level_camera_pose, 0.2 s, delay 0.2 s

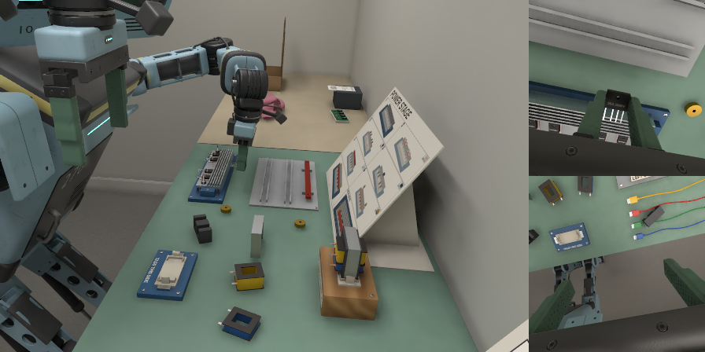R -184 179 463, 0 100 0, -7 0 -100, 110. L -38 454 1005, -8 100 1, -7 0 -100, 28. Base. Camera 523, 2 44 90, 100 -5 0
R454545366500600500493500400110 L490614501492600501493500400028 B500500500

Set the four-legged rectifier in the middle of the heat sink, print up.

L472613512510599499493500400027
